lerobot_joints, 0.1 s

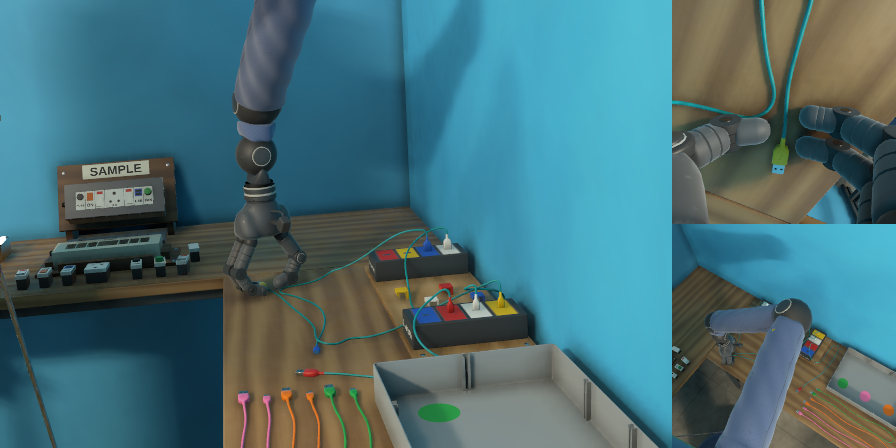R joints 87 -3 -126 94 -55 -6 -12, 604 160 2, 1 -1 -100, -95 -31 0, 24, tips 0 -24 159, 15 23 160, -15 22 160. Torso joints 863. Base. Camera 340 -1481 537, 23 94 -24, 97 -25 -6
{"j1.pos": 86.8, "j2.pos": -2.5, "j3.pos": -126.4, "j4.pos": 93.9, "j5.pos": -54.5, "j6.pos": -6.1, "j7.pos": -12.4, "grip.pos": 15, "thumb_x.pos": 0.0, "thumb_y.pos": -23.9, "thumb_z.pos": 158.8, "index_x.pos": 15.2, "index_y.pos": 22.5, "index_z.pos": 160.2, "middle_x.pos": -15.2, "middle_y.pos": 21.8, "middle_z.pos": 160.0, "t1.pos": 863.3, "forward.pos": 0.0, "left.pos": 0.0, "turn_left.pos": 0.0}

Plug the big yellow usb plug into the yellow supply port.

{"j1.pos": 86.7, "j2.pos": -2.6, "j3.pos": -126.5, "j4.pos": 93.9, "j5.pos": -54.5, "j6.pos": -6.2, "j7.pos": -12.4, "grip.pos": 10, "thumb_x.pos": 0.0, "thumb_y.pos": -18.9, "thumb_z.pos": 158.7, "index_x.pos": 15.2, "index_y.pos": 17.5, "index_z.pos": 160.2, "middle_x.pos": -15.2, "middle_y.pos": 16.8, "middle_z.pos": 160.0, "t1.pos": 863.2, "forward.pos": 0.0, "left.pos": 0.0, "turn_left.pos": 0.0}
